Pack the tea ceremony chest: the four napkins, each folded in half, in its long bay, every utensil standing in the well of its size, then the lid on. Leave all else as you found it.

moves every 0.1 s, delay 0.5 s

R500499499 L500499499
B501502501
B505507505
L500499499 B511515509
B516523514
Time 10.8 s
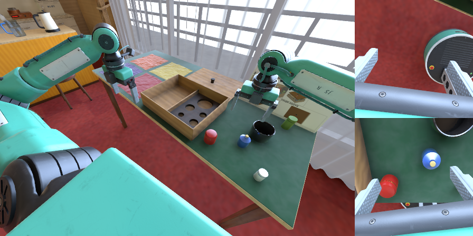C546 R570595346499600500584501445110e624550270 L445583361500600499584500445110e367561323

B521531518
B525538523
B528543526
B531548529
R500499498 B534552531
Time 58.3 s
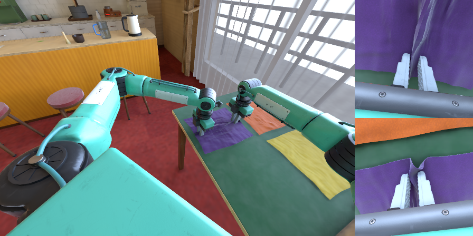C546 R578635372500600500540500408013e606569283 L528633352501600500540500409014e437569366

hold
hold
L500501498
hold
hold
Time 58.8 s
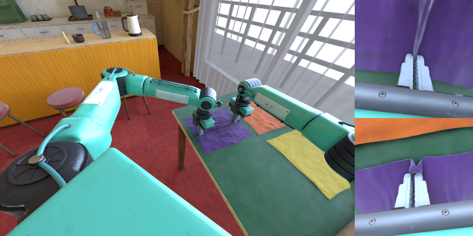C546 R578635372500600500540500408004e606569284 L528633352500600500541500409002e437569366

L500502498
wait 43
R500501499 L501500498
R500499499 L501498498
R500497499 L500496499
R500494499500500500500 L500493499501501501500
R500491498500500500495 L500491498
R500489498 L500490498
R500488499 L500489499
R500486499 L500486499
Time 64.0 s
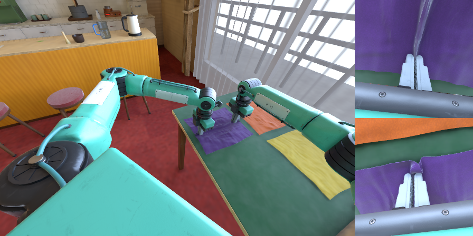C546 R578634372500600500540500408003e606568283 L528633352500600499541499409002e437569366

R500483499 L500483498
R500481498 L501481498
R500478498 L501478498
R500475498 L501476498
R500472498 L501473499
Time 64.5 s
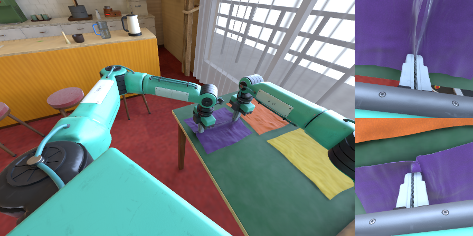C546 R577630372500600500540500408002e606566283 L528628352500600500540500408002e437567366

R501471498 L501471498
R502468498e498493500 L501468498e503484501
R501467498e496485502 L501467498e504481501
R502467497 L502467498e505483500
R502465496 L503466496
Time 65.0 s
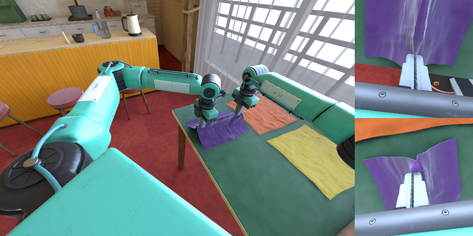C546 R577619372500600500540500408002e607561283 L529617351500600500540500408002e437563366

R505467492 L505467493
R509466489 L509466489
R513467483 L513468484
R515470479 L515471479
R516476477 L515476477
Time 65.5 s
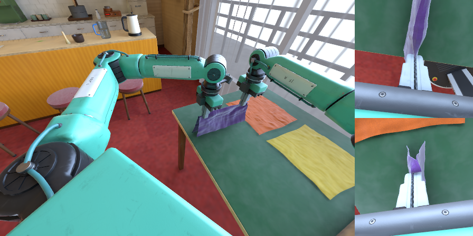C546 R578602372500600500540500408002e607552283 L529600351500600500540500408002e438554366

R515481478 L515482478
R514487478 L514487478
R513490478 L513490478
R513492478 L512492478
R512492479 L512493479e519492497
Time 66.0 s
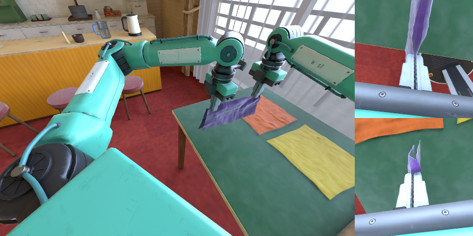C546 R584585364500600500540500408002e613544277 L535584344500600500540500408002e446546366

R511494480 L511494481
R510495482 L509496482
R508496484 L508497484
R507497486 L507497486
R506498488 L505498488
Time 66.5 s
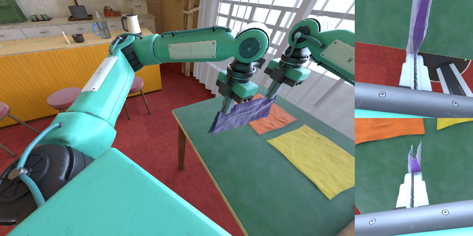C546 R591579353500600500540500408002e623541268 L542578332500600500540500408002e457541365

R505499489 L504499489
R504499491 L504499491
R503499493500500499500 L503499493
R502499494 L502499494
R502499495 L501499495
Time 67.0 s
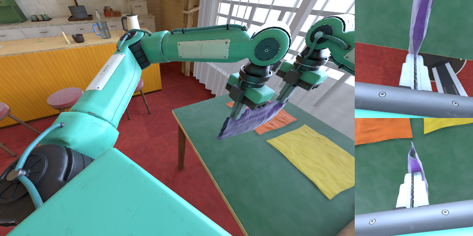C546 R596578345500600500540500408002e630540261 L547576324500600500540500408002e465538364

R501499496 L501499496
hold
hold
hold
hold
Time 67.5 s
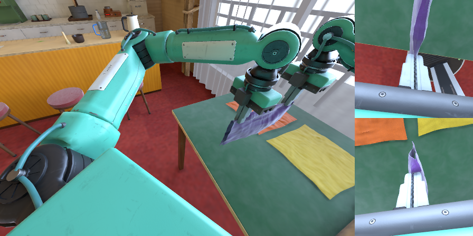C546 R598577342500600500540500408002e633541257 L549576321500600500540500408002e468538363

hold
R499499500 L498499500
hold
hold
hold
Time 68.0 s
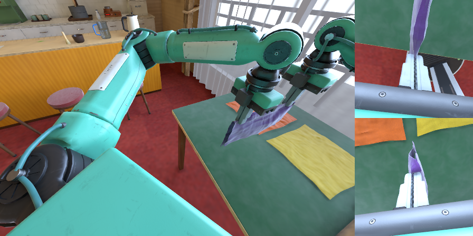C546 R598577341500600500540500408002e633541257 L549576320500600500540500408002e469538363

hold
hold
hold
B499498500
B495492500
